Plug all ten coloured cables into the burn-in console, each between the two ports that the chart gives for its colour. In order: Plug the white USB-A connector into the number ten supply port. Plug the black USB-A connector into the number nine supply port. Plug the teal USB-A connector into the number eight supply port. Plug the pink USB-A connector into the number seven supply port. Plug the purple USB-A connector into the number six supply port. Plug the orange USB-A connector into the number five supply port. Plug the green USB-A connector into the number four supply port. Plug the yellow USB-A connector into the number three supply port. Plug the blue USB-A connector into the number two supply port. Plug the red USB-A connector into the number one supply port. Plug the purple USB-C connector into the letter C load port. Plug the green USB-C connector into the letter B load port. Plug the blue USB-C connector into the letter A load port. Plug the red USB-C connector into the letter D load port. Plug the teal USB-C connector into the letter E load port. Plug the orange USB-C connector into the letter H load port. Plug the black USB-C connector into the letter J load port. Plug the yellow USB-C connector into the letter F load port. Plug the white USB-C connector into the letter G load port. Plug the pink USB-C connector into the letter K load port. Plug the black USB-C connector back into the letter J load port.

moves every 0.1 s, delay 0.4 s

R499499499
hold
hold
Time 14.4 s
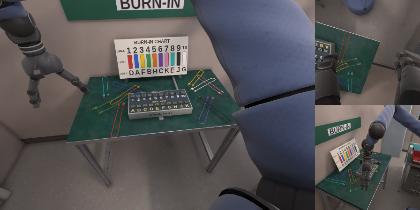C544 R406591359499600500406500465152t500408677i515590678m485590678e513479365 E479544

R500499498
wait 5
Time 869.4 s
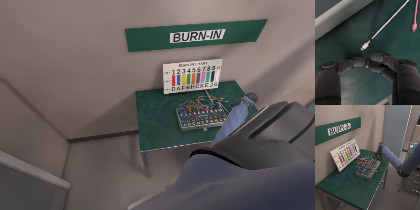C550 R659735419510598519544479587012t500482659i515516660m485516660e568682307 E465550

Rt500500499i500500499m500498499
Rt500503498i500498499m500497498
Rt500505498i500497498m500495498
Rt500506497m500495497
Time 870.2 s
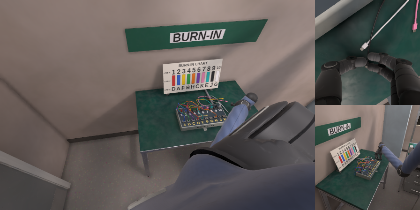C550 R659735419510598519544479587000t500486659i515509659m485510660e568682307 E465550

R500499499
hold
hold
R499497499t500506497i500497499m500495499
R499495499t500507496i500496498m500494498
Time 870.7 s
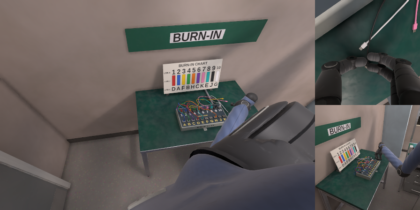C550 R659735419510598519544479587000t500487659i515508659m485510659e568682307 E465550

R500493499t500508496
R500491499t500508495i500496498m500494497
R500489499i500496498
R500488499
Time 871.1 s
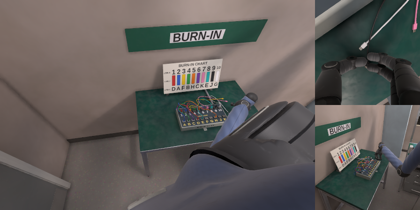C550 R659735419510598519544479587000t500487659i515508659m485509660e568682307 E465550

R500492499
hold
hold
hold
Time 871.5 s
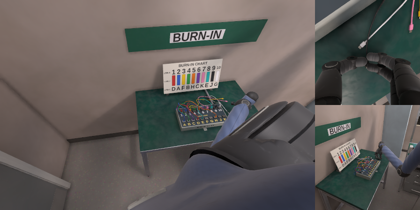C550 R659731419510598519544479587000t500487659i515507659m485509659e569682306 E465550

hold
hold
hold
hold
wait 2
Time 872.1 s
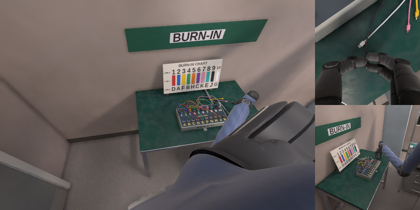C550 R659730419510598519544479587000t500487659i515507659m485509659e569682306 E465550

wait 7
R500494499
R499489498
R498481498501502499500
R497475498502505496500
R495472496506511490500
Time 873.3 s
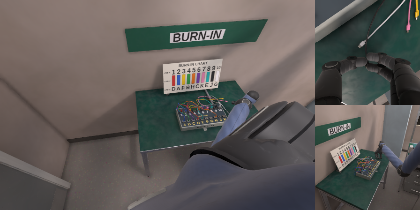C550 R659730419510598519544479587000t500487659i515507659m485509659e569682306 E465550

R492472494510516485500
R489474493515518482500e522505448
R487477493520517478500e522503446
R484481492523515476500e521500444
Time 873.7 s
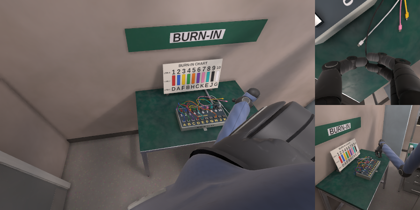C550 R658721418519596522550472582000t500487659i515507659m485509659e572684299 E465550

R485486490526508477500e513500437
R486488490527500479500e503499433
R486490491527494483500e498497433
R487490492526486489500e507490430
